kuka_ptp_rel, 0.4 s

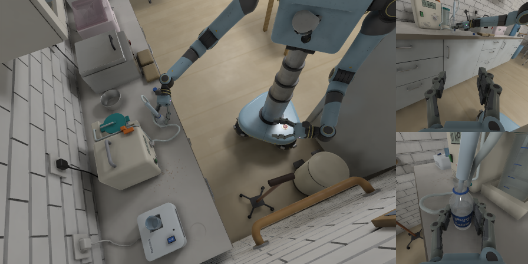R joints 19 41 52 -63 38 -88, 617 -551 847, 92 24 -30, 25 -97 0, 42. L joints 7 -2 81 79 -81 94, 433 3 812, 13 -98 -17, -98 -16 12, 68. Torso joints 445. Camera 983 -83 1762, -37 -26 -89, -39 92 -10

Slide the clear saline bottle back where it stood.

R: PTP_REL {A1 0.13, A2 -0.15, A3 -0.46, A4 0.59, A5 0.05, A6 -1.14}
R: GRIP(56.7)
